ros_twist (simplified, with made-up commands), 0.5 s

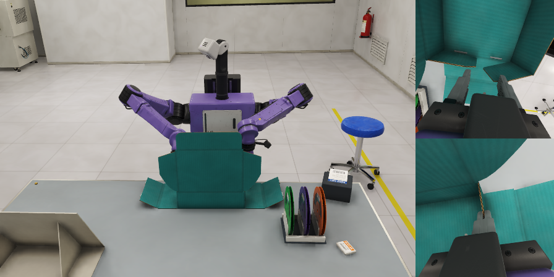R 539 -185 867, 56 1 -83, 3 -100 0, 2. L 493 110 906, -4 0 -100, -100 -1 4, 56. Base. Camera 1929 35 1744, -90 -6 -42, -5 100 -3

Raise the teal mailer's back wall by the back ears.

right_twist: {linear: {x: 0.000, y: 0.000, z: 0.000}, angular: {x: 0.00, y: 0.00, z: 0.00}}
right_gripper: {position: 0.000}
left_twist: {linear: {x: 0.041, y: -0.015, z: -0.031}, angular: {x: 0.00, y: 0.00, z: 0.00}}
left_gripper: {position: 0.056}
cmd_vel: {linear: {x: 0.000, y: 0.000}, angular: {z: 0.000}}
